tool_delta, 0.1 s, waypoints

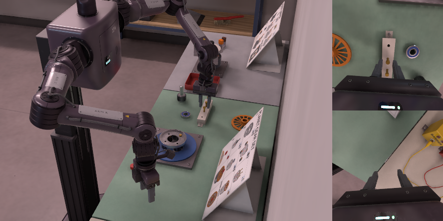R -81 1095 1048, 0 100 0, 45 0 -89, 56. L 168 1220 1743, 0 100 0, -95 0 32, 28. Base. Camera 1289, -1 58 81, 100 2 0

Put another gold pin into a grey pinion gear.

R499500500 L501499506500500501479 B500500500
